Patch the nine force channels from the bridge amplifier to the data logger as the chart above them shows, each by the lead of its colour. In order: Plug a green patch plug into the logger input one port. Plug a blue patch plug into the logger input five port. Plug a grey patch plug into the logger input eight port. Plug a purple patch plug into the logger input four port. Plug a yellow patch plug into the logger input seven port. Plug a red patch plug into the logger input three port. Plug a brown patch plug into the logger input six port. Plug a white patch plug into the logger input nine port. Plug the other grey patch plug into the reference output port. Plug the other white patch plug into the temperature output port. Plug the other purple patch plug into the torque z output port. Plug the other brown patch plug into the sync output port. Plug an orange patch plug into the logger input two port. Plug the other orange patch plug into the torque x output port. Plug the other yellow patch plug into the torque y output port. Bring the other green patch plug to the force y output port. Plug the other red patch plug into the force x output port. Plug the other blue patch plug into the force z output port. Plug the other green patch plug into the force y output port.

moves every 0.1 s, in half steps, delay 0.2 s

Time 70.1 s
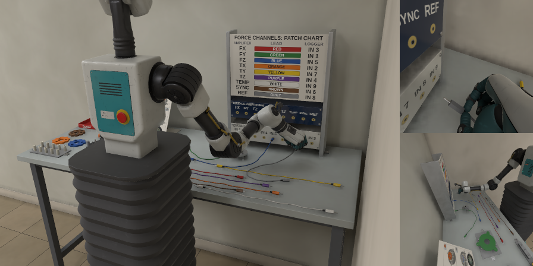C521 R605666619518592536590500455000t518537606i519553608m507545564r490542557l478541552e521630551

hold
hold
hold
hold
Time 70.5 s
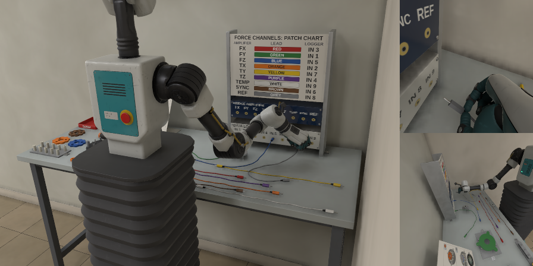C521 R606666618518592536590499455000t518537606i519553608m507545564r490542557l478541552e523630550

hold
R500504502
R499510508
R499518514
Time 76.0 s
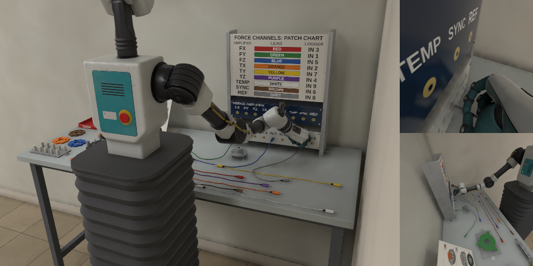C521 R611669634518587545593500463000t515539604i521549605m507545563r490543556l478542551e526620561

R500504498i500499500m500499504r500499503l501499503
Rl500500502
Rt502501500i499502501m499500503r500500502l501500502
Rt502496501i499508502m499500505r500498503l501499504
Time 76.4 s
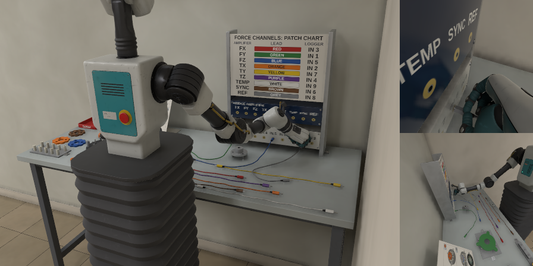C521 R611669634518587545593500463000t516538605i520549606m507544566r490542559l478541554e526620562

Rt502492501i498514502m500500502r500499503l500499503
Rt501491501i498514502m500500502l500500503
Rt500494500i498512502m500500502r500500502l500500502
Rt500498500i499505500r500500502
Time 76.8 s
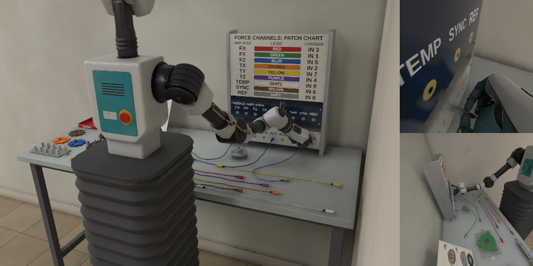C521 R612669634518587545593500463003t518533606i519558606m506544570r490541562l478540557e526620562

Ri500501500m500500504r500500502
Ri500499500r500500502l500499501
Rm500500502
Ri500499500
Rr500500501l501500500
hold
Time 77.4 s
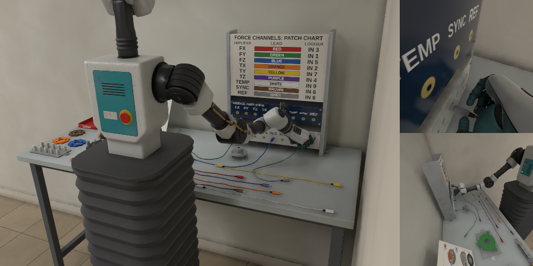C521 R612670634518587545593500462010t518529606i518565608m506544574r490541565l478539559e526620561

hold
R497496494500502500500
R497498488500504500500
R497500484500506500500
R495500486
R495498490
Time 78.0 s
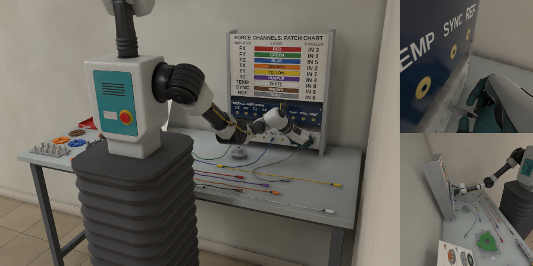C521 R612670633519587545592500461010t518529606i518565608m506544574r490541566l479539559e526621561

R496496496500502500500
R498496498
hold
hold
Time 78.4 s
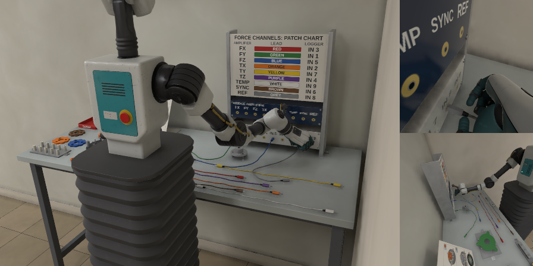C521 R611670631519587544591501459010t518529606i518565608m506544574r490541566l479539559e526622560

Rt500505500i501495500
hold
Ri501495500
Rt500497500i500495500
Ri500495500
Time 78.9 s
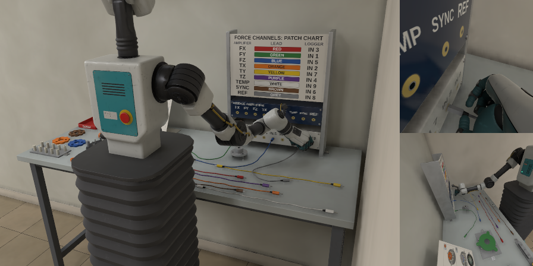C521 R611671631519587544591501459005t518533606i518561608m506544574r490541566l479539559e526622560

Ri500495500
Ri501495500
Ri501495500
Rt500503499i500498499m500500499
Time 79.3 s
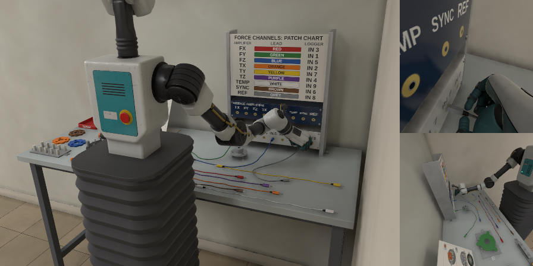C521 R611671631519588544591501459005t518530606i519556608m506544574r490541566l479539559e526622560

Rt500505500i500498500m499500500
Ri499500500m500500501
Rt500501500i500499500
Rt500502498i501496497m500500499r500500499l500500499
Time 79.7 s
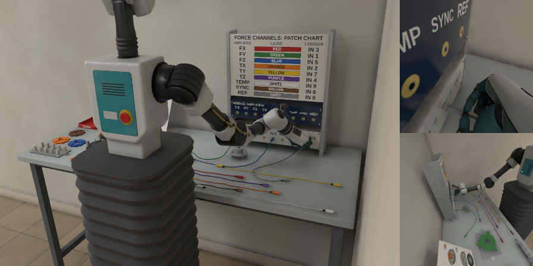C521 R612671631519587544591501459000t518533606i519552608m506544574r490541566l479539559e526622560

Rt501505497i502493496m500500497r500500497l500500497
Rt501507496i502492495
Rt500508496i501491495m500500497r500500497l501500497
Rt500508496m500500497r500500497l501501498
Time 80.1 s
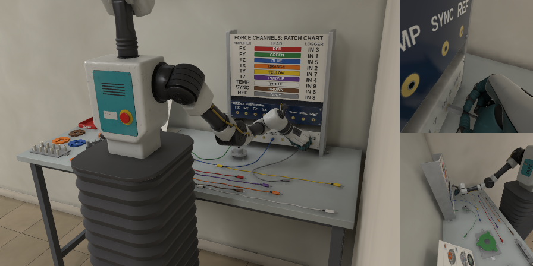C521 R611671631519588544591501459000t518534606i521553608m506543573r490540564l479539558e526622560

R496492504m500500497l501501498
Rt501508496m500500497r500500497l500500498
hold
Ri500490494m500500497r500501497l500500498
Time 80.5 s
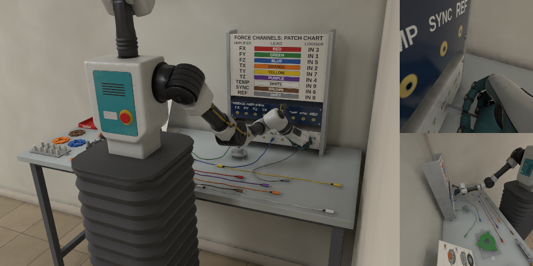C521 R611671631520588544591501459000t517535606i521552609m506544569r490540561l479540555e526622560

hold
R496494500m500500497r500501498l500501498
R494494501
Rm500501498r499501498l500501499
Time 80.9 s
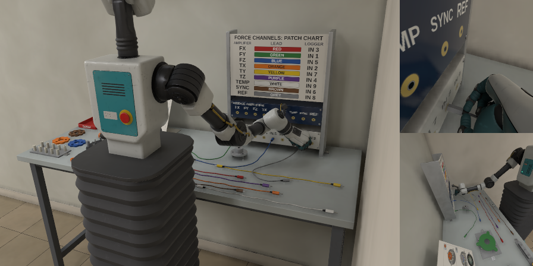C521 R611671631519588544591501459000t517535606i519551608m506544566r490541558l479540552e525622560

Rt501505498i502493496l500501499
Rt501503499i501495497m500501499r500501499
Rt500504498i500494496r500501501l500500501
Rt499505498r500501501l500500501
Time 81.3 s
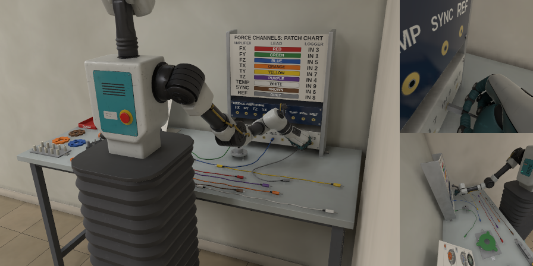C521 R611671631519588544591501459000t519535606i522552609m506545563r490542556l478541551e525622560

Rt500503499i500495497
Rm500500502r500500501l501500501
hold
Rt500504498i501494496
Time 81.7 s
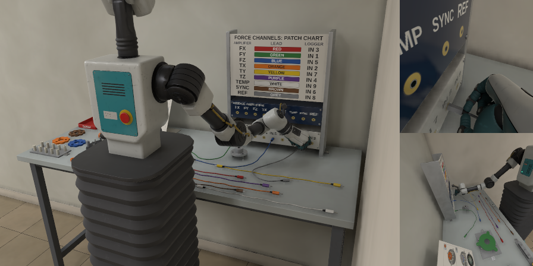C521 R611670631519587544591501459000t517535606i519552609m506545563r490543557l478541552e525622560

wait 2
R498496502t501505498
R501496506t501506497i502492495m500500499r500500499l500500499
R501494510t501507497
R501494514i502491494r500500498
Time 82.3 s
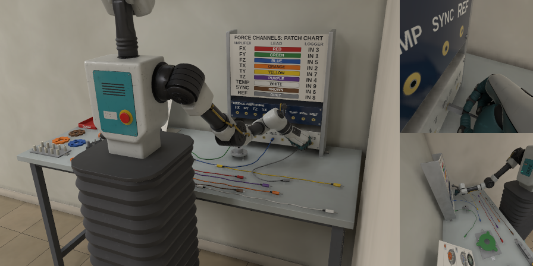C521 R611671632519588544591501459000t517535606i519552608m506545565r490543558l479541552e525622560

R501494516t502508496m500500499
R502494518
hold
hold
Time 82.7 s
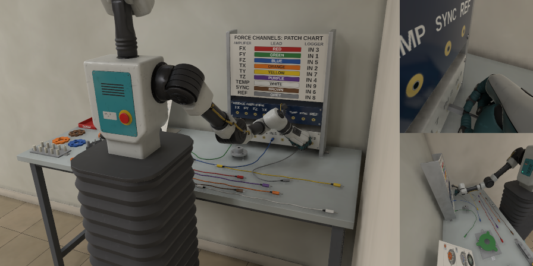C521 R611671632519588544591501458000t516535606i519552608m506545563r490543556l478541551e526620562

hold
R501492508
R496492500
R496494496
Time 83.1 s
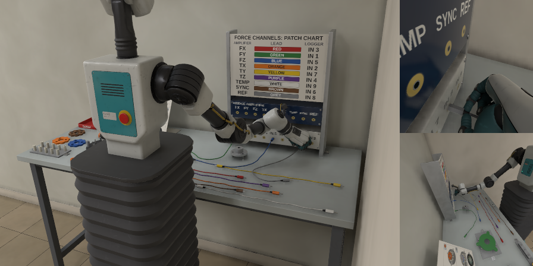C521 R611671632520588544591501458000t516535606i519552608m506545563r490542556l478541551e526620562

R493494495
hold
hold
R496494496t501505498i502493496r500501499l500501499
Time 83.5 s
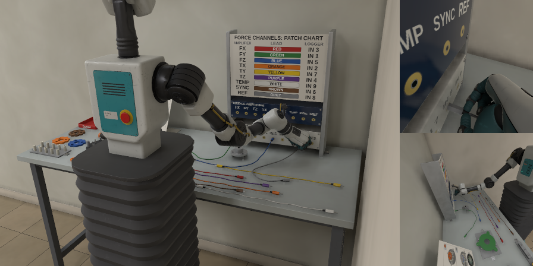C521 R611671632519587544591501459000t517535606i519552608m506545563r490542556l478541551e525622560

hold
Rt500506497i500492495
R498492504t499505497i498493494r500500501l500499501
R499494508t499501500i497499497m500499504r500498504l500500503
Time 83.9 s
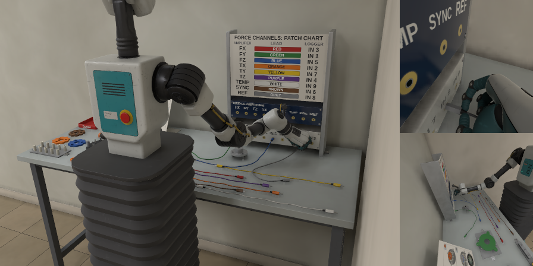C521 R611671631519588544591501459000t519535606i523552609m506545563r490543555l478542550e525622559

R499494508t499496500i497508498m500500506r500498508l501498506
Rt499494502i497512499m500498508r500498508
Rt499494501i497512500m500499507
Rt500498500i498506500m500500505r500499503l500500502
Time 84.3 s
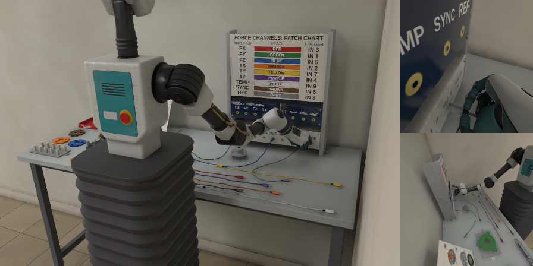C521 R611670632520587545591501459003t518533606i520557607m506544568r490541561l478541555e525621560

Rt500500499l500500502
hold
hold
R496490496l500499501
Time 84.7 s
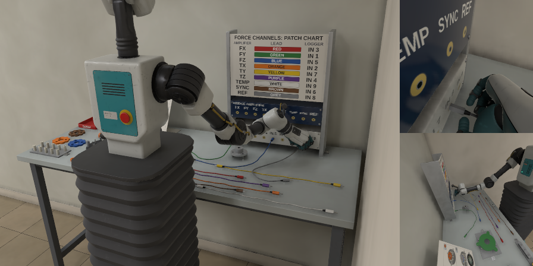C521 R611670632519587544591501459010t518529607i518565607m506543574r490540566l478540558e525621561

R495484492
R493478489
R491476485500498498500
R489476485496490496500
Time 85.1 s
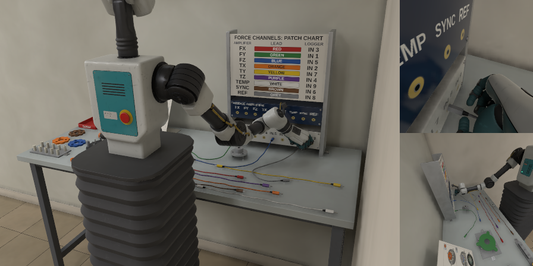C521 R611669631519588544591501459010t518529606i518565607m506544574r490540566l478539559e525622560

R488478483490482497500
R491480485486474495500
R489482485485468493500
R487484485483464493500
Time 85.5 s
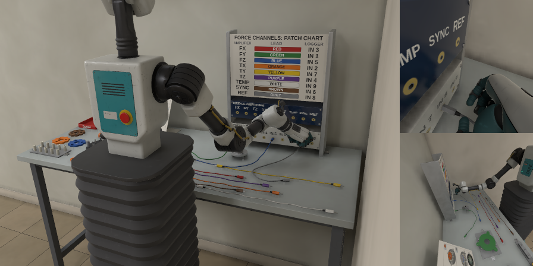C521 R609665628518589542594497466010t518529606i518565607m506544574r490540566l478539559e524626556

R486484481483464493500
R484482479483464493500
R482484476483466493500
R478482474483464493500
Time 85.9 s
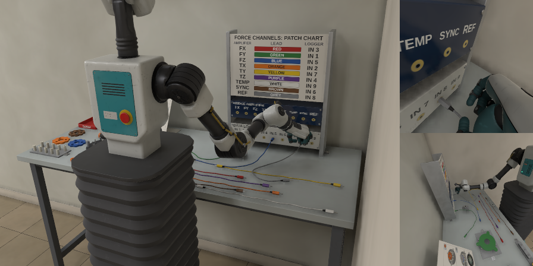C521 R607663624512593534599490493010t518529606i518565607m506544574r490540566l478539559e525630548

R475482470481464494500
R473482468483464493500
R471482466483464493500
R469484463483464493500
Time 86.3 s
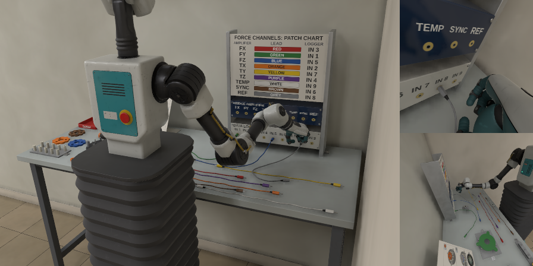C521 R602660619509596526597486519010t518529606i518565607m506544574r490540566l478539559e525634539

R464484459481464494500
R460484455481466494500
R456484454481466494500
R453488450483464493500
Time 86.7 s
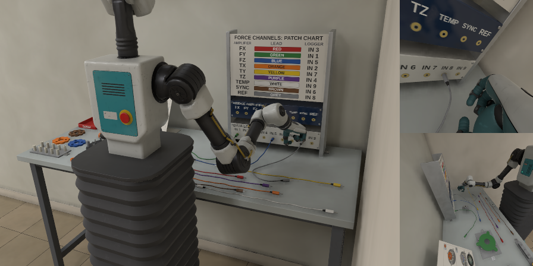C521 R596658611509598516589485543010t518529606i518565607m506544574r490540566l478539559e525636529

R451490444483464493500
R446492441483464493500
R442494439483466493500
R436500434481464494500
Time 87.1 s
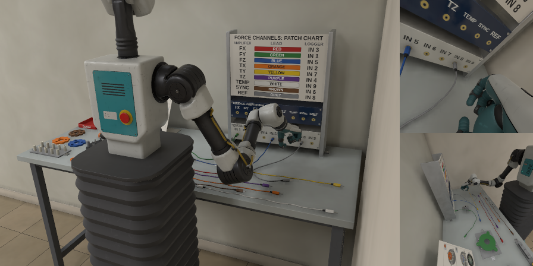C521 R588656601511599508578487562010t518529606i518565607m506544574r490540566l478539559e526637518

R431504428482464496500
R427512422482466496500
R425520420484468495500
R427534424486470495500
